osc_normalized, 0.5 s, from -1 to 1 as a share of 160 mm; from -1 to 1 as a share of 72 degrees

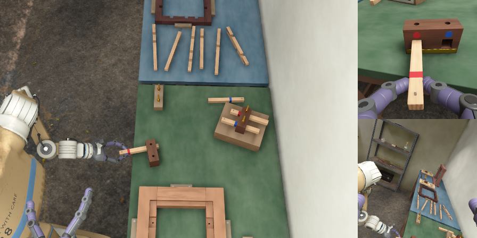R 293 2 626, -25 96 -10, 90 27 34, 126, tips 0 -74 146, 0 74 147. L 274 427 26, 79 38 -48, 43 -90 0, 10, tips 0 12 145, 0 -15 146. Base. Camera 591 -255 1495, -8 51 -85, 98 20 3

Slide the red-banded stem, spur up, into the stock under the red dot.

[0.000, 0.000, 0.000, 0.000, 0.000, 0.000, -1.00, 0.000, 0.000, 0.000, 0.000, 0.000, 0.000, 0.240, 0.105, 0.001, 0.000, 0.000, 0.004, 1.00, 0.000, 0.021, 0.014, 0.000, -0.022, 0.025, 0.000, 0.000, 0.000]
